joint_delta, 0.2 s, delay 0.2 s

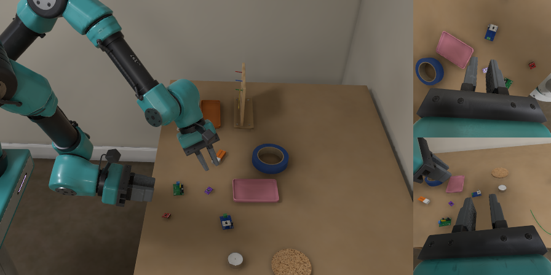R joints -29 41 132 34 -73 150, 569 -71 172, 98 -1 -22, 1 -99 10, 26. L joints -18 43 98 -18 15 137, 716 43 155, 41 -36 -84, -89 -34 -29, 19. Camera 707 -823 984, 0 76 -65, 100 0 0

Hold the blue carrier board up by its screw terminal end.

R489555455518452484500 L473620379381620588500
